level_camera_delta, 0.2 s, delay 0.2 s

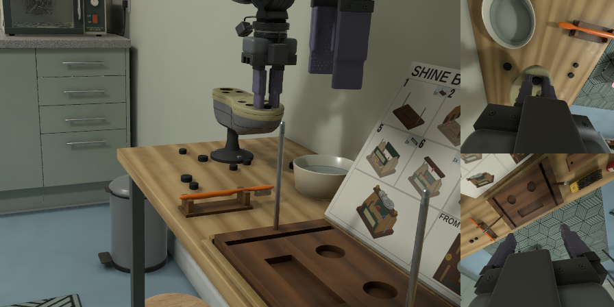R 113 76 589, 0 100 0, 8 0 -100, 94. L 79 204 1064, 0 100 0, -92 0 -40, 22. Base. Camera 367, 1 28 96, 100 -4 0

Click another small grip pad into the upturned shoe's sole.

R500500500 L499496500500500500500 B500500500
